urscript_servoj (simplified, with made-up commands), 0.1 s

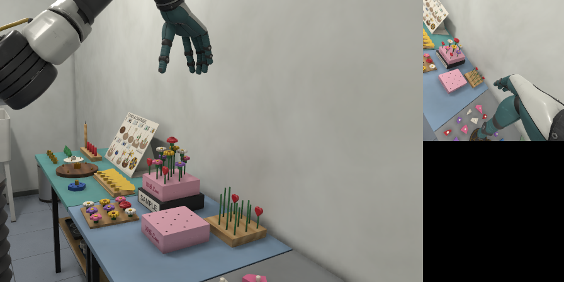R joints 43 106 90 106 -95 0, 305 -582 569, 0 0 -100, 100 0 0, 96, tips 15 -12 123, 21 106 124, 4 106 125, -13 107 122, -28 104 102. Torso joints 361. Base. Camera -337 -1072 587, 83 51 -22, 53 -84 5
servoj([0.7526, 1.8449, 1.5661, 1.8431, -1.6513, -0.0056])
rq_move(0)
set_thumb([0.015, -0.012, 0.123])
set_index([0.021, 0.106, 0.124])
set_middle([0.004, 0.106, 0.125])
set_ring([-0.013, 0.107, 0.122])
set_little([-0.028, 0.104, 0.102])
set_torso([0.361])
set_base([0.000, 0.000, 0.0000])

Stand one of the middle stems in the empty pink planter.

servoj([0.7526, 1.8448, 1.5652, 1.8434, -1.6511, -0.0063])
set_base([-0.012, -0.027, 0.0485])
